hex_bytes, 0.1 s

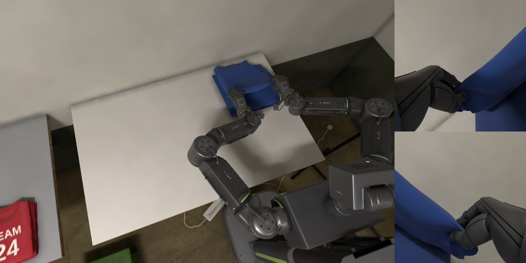R 378 971 698, -24 72 65, -25 -69 68, 2, tips 14 27 104, 18 42 106, 3 40 107, -11 40 103, -23 40 92. L 193 980 620, -23 73 65, 24 69 -69, 0, tips 17 -44 99, 18 -56 107, 3 -50 105, -10 -43 102, -23 -46 92. Base. Camera 1080, 1 92 40, 100 -1 0

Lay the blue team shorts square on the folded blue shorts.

80A7DC7FD81B7F67F5FFF800800800800800800800800800800800800800800800804821805800800800FFF800800800800800800800800800800800800800800800800800800
